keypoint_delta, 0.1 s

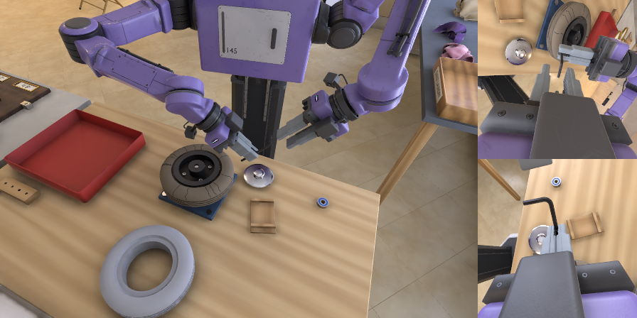R 38 472 456, 70 71 -10, -14 0 -99, 5. L 117 412 450, -70 71 9, -71 -70 9, 25. Base. Camera 637, 1 73 68, 100 -2 0

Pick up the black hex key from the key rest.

R501500500499500497501500506 L490502503499498499499498499 B500500500
